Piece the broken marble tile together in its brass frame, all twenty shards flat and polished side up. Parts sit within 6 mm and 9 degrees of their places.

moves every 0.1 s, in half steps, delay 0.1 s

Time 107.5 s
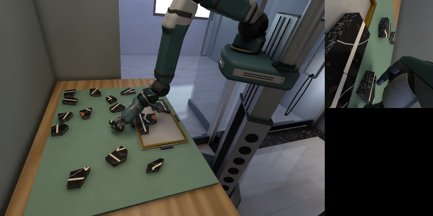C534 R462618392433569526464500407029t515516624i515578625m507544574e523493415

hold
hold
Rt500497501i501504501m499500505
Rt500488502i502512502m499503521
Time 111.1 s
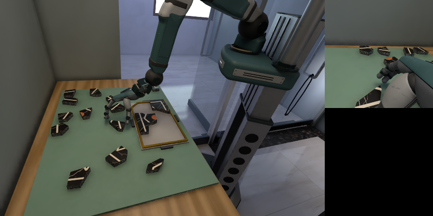C534 R461617394485585449404500528079t515500625i522594626m504594625e521490423

R500516500
R500516502m500499500
R500516502t500504500i500496500m500495500
R500514500
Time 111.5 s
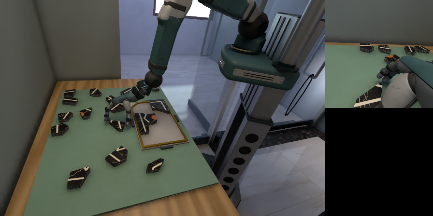C534 R461619394486586450404500527079t515500625i522594626m504594625e520492423

R500510500i500496500m500495500
R502506500t500503500i500496500m500495500
Rt500503500i500496500m500495500
Rt500503500i500496500m500495500
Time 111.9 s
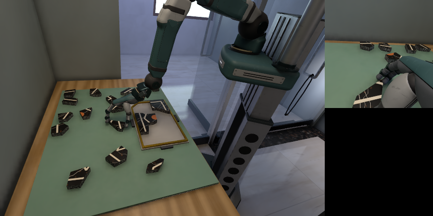C534 R461622394486585450404500527069t515504625i521588626m504588625e520494423

Rt500503500i500495500m500495500
Rt500503500m500495500
Rt500499500i500495500m499500500
Ri499495500
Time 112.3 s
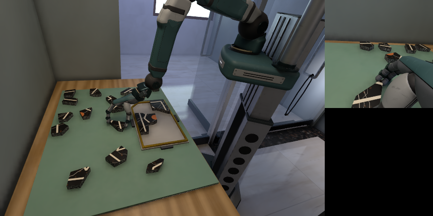C534 R461622394486586450404500527064t516505625i522584626m504585625e520494423

Rm500501500
Ri500495500
Rt500499500i500495500
R498500500504496499500i500495500
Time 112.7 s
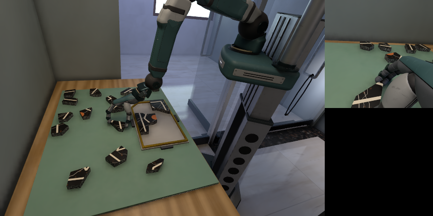C534 R462622394486586450404500527064t516504625i521580626m504586625e520494423

R499500498511490496500i500495500
R497498495517484496500i500494500
R497498495522480495500t500503500i500498499m500499500
R497498495524476495500t500507500i499498499m500497500
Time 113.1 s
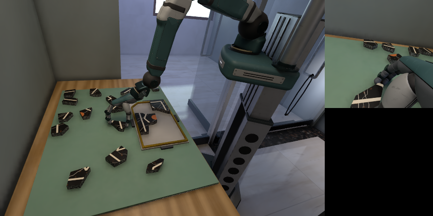C534 R461622394492590458402500519063t516502625i522575626m504586625e520492423

R499496496523476497500t500512500i499497499m500496500
R497496495521476499500i499496499
R497498495521474499500t500511500i500494499m500494499
R499498496522474501500i500493499m500493499
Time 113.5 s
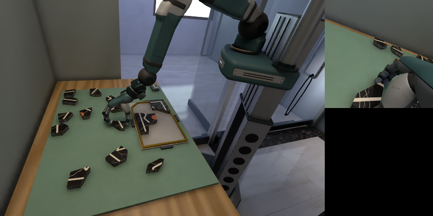C534 R461622393500596473400500501060t515506625i521575625m504586625e521490422

R499498496520472503500
R501498496520472503500
R501498496520474503500
R501498496518476504500
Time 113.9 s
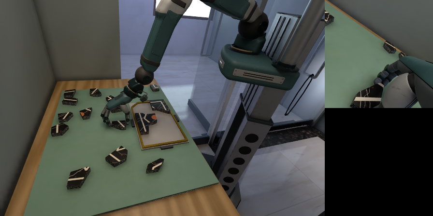C534 R461622393502600490402500478058t515506625i522573625m503583625e522490421

R501498496516478504500
R500484498510484502500
R500460500
R505448503509490498500
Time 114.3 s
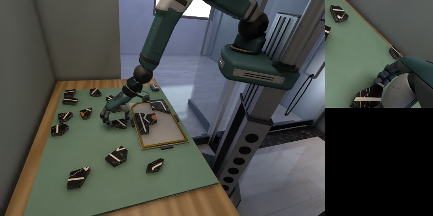C534 R461619393501600498406500467057t515506625i522573625m503583625e523488421

R515452506520474493500
R525466508531460489500
R529480509534452486500
R530488511535448482500
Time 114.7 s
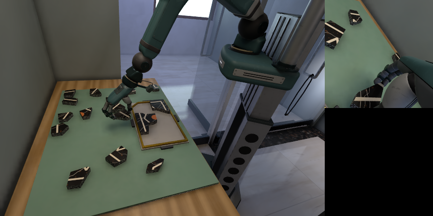C534 R465610395505599516415513448057t515506625i522573625m503583625e527479421

R530492511533446481500
R532496512531444481500
R532496512527444480500
R534496512525442479500
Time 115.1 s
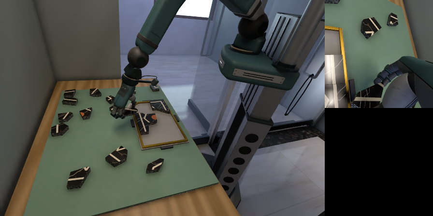C534 R472609399506591542445538425057t515506625i522573625m503583625e528477420

R534496514524442479500
R534498514520442478500
R534500514518442477500
R535500517514440475500
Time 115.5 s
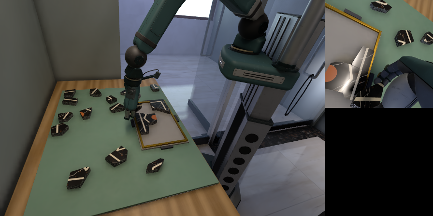C534 R479608402498582557488556418057t515506625i522573625m503583625e529478419

R535498519512440474500
R535498519511442472500
R537500519507442471500
R537500519505442470500
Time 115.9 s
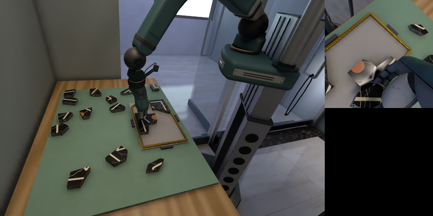C534 R486608406487579560535560428057t515506625i522573625m503583625e529479417

R535498519502442467500
R534498520500444467500
R534500520496444466500
R534500520494446464500
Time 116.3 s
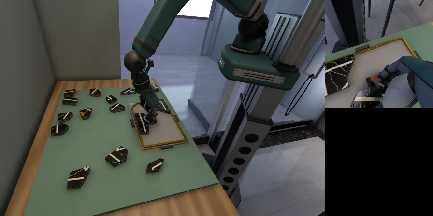C534 R494608411481584552578545456057t515506625i522573625m503583625e528482416

R534500520491448461500
R534502522487450460500
R532504522485452459500t500510500i498495500m502495500
R530504522481454458500
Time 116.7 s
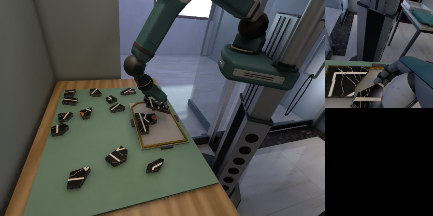C534 R502609415490592538598516488058t515506625i522574625m503583625e526485417

R530506522479456458500
R526512519478462462500
R521516515481472469500
R514514510487482478500
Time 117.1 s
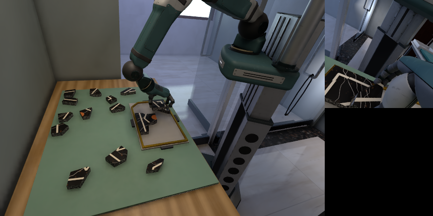C534 R508611419508597522598488515058t514506624i521574626m504583626e522491418

R507506504
hold
hold
R500500500
